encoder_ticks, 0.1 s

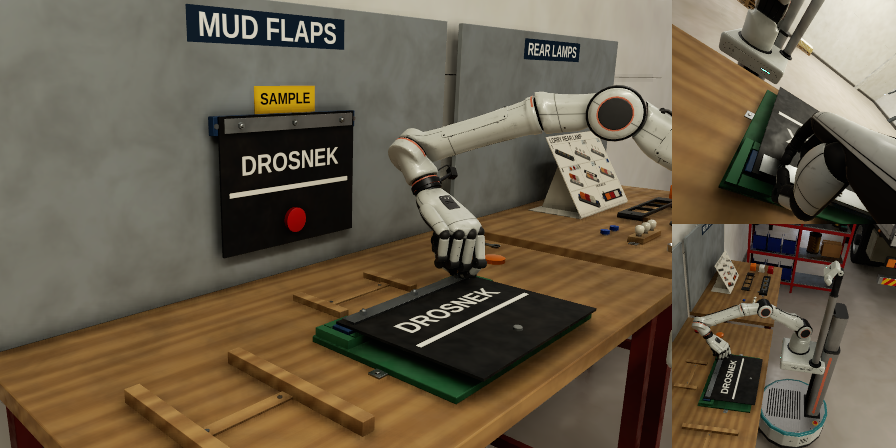R joints -19 52 57 -29 129 163, 592 238 43, 1 -1 -100, -98 19 -1, 0, tips 24 52 155, 26 80 156, 9 64 91, -14 60 81, -31 59 74. Torso joints 508. Base. Camera -100 1319 460, 68 -70 -23, -71 -70 1
1826,2643,2695,1721,3517,3905,0,24,52,155,26,80,156,9,64,91,-14,60,81,-31,59,74,508,0,0,2048

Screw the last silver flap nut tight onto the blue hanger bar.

1832,2635,2711,1748,3493,3925,0,26,63,150,27,72,152,9,64,90,-14,61,79,-31,59,73,508,0,0,2048
